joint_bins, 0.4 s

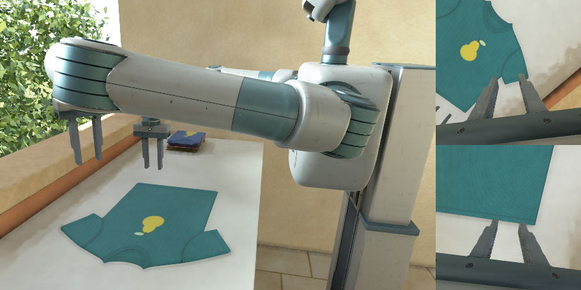R joints 91 37 -100 99 -91 81 -28, 620 -198 896, -1 0 -100, 100 0 -1, 42. L joints 102 24 -96 83 101 -90 20, 676 118 1041, 0 0 -100, 62 79 0, 42. Torso joints 697. Base. Camera 215 797 1339, 15 -94 -32, -99 -17 3

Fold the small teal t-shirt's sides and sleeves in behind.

128 128 128 128 128 128 128 84 115 142 127 150 114 137 79 84 128 128 128 128
